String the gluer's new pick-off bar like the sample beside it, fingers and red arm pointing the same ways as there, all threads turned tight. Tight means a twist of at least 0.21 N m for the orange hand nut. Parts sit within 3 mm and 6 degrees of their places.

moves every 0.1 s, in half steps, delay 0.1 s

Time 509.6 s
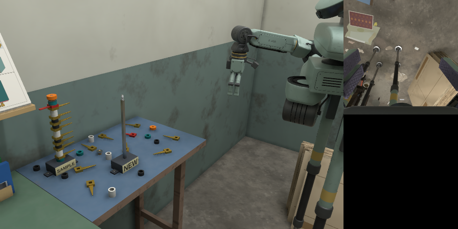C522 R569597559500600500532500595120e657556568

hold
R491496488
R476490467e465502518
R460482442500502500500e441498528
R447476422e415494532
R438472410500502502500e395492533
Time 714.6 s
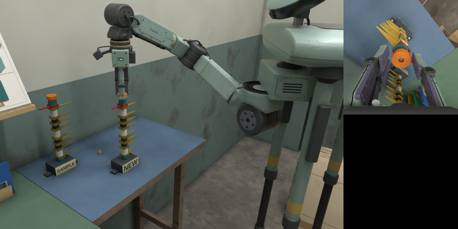C522 R456577484500600500524500403039e518554537

R500498500500394500500e502496500
R500500500500394500500
R500500500500392500500e502496500
R500502500500392500500e504494499
R500500500500394500500e504494501
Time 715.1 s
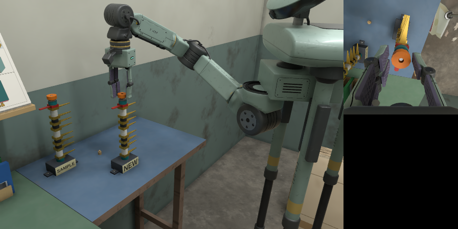C522 R456577484500600500595500469039e518554537

R500500500500392500500e498502500
R500500500500392500500e500500500
R500500500500394500500e498502499
R500498500500400500500e502496500
R500500500500440500500
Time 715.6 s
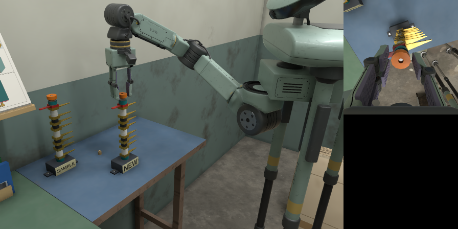C522 R456577484500600500576500564039e518554537

R500500500500478500500
hold
hold
R500500500500506500480
R500500500500516500500
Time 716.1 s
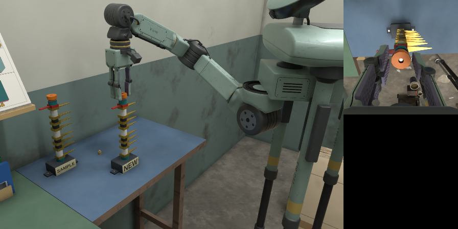C522 R456577484500600500564500577039e518554537

R500500500500550500500
R500500500500586500500
R500500498500604500500e527460494
R498500499500604500500
R498500499500604500500e511482495
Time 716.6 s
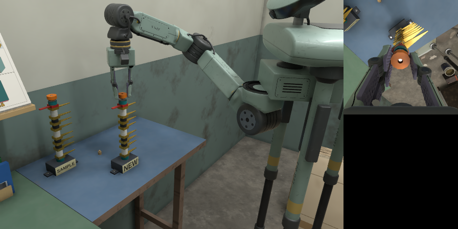C522 R457577484500600500598500521030e522548536

R498500499500606502500e504494499
R498500499500606502500e500500500
R498500499500604500500e496504501
R496500499500606502500e500500500
R496500499500608502500e498504500
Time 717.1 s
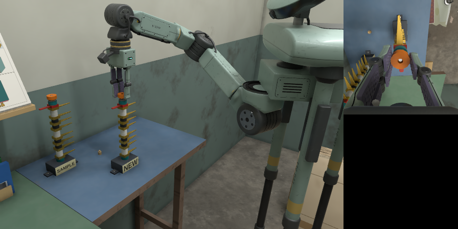C522 R457577484501600500571500429029e524546536

R496500501500608502500e500502500
R496500501500606502500e500500500
R496500501500608502500e504494499
R496500501500606502500e502496500
R497500503500604500500e498502500
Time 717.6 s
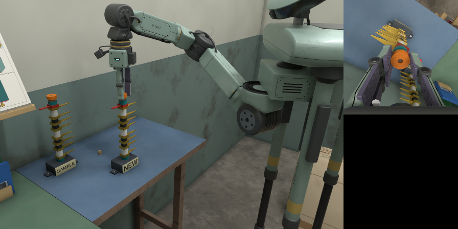C522 R457577483500600500477500403029e524545535

R497500503500606500500e500498500
R497500503502606501500e498502500
R499500502502608501500e500500500
R499500502500606500500e500502500
R499500502500602500500
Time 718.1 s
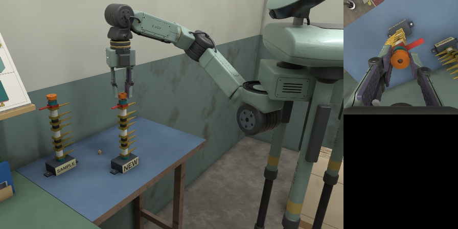C522 R456577483500600500405500468029e524545536

R499500502502574500500e501496498
R500500502502548500500e493512504
R500500502500538500500
R500500502500536500500
R500500502500536500500
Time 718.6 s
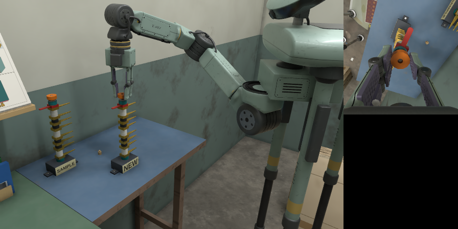C522 R456577483500600500403500525029e524545536

R500500502500532500510
hold
R500500502500492500500
R500500500500448500500
R500500498500410500500e473538508
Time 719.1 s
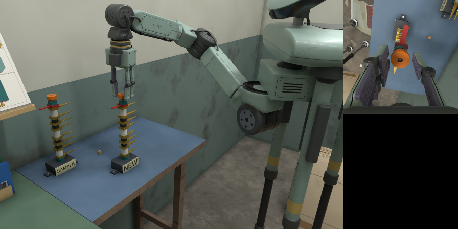C522 R456577484500600500406500534039e526543535

R500500498500396500500
R500502500502392500500
R500500500502394500500
R500500500500394500500e486520501
R500500500500392500500e492510500
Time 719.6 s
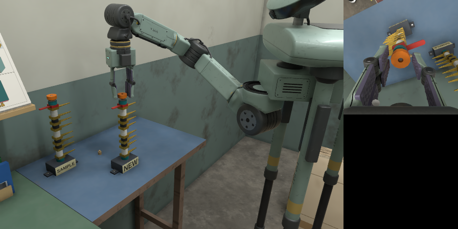C522 R456577484500600500420500440039e519553537

R500500500500392500500e502496500
R500500500500394500500
R500500500500392500500e502498500
R500502500500394500500
R500498500500396500500e502496500
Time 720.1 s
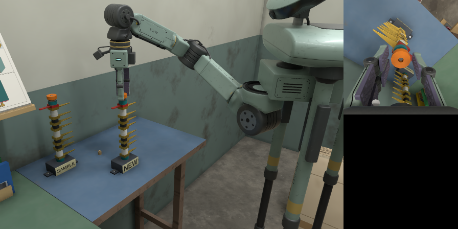C522 R456577484500600500510500400039e519554537

R500500500500394500500
R500500500500392500500e502496500
R500502500500390500500e504496501
R500498502500392500500e504494499
R500500500500392500500e498502500
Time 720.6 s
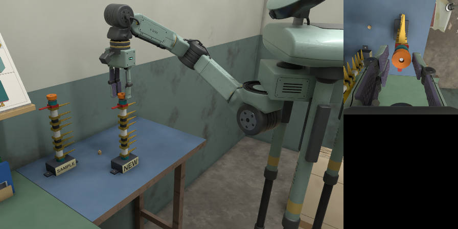C522 R456577484500600500590500457039e519554537

R500500500500394500500e500498500
R500500500500394500500e498502500
R500500500500392500500e500500500
R500500500500392500500e498504500
R500500500500400500500e502498500
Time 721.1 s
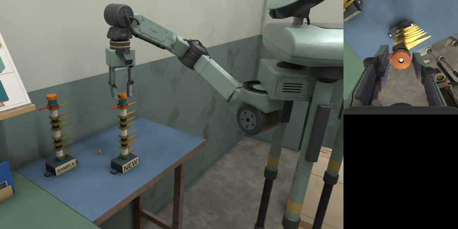C522 R456577484500600500584500555039e518554537

R500500500500440500500
R500500500500480500500
hold
hold
R500500500500504500479
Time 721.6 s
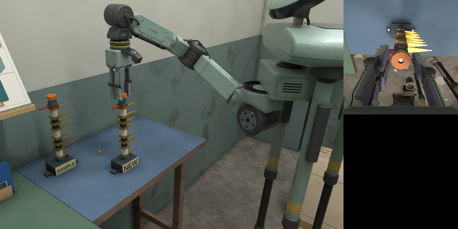C522 R456577484500600500558500581039e518554537

R500500500500516500500
R500500500500552500500
R500500500500588500500
R500500498500604500500e527458494
R500500498500606500500
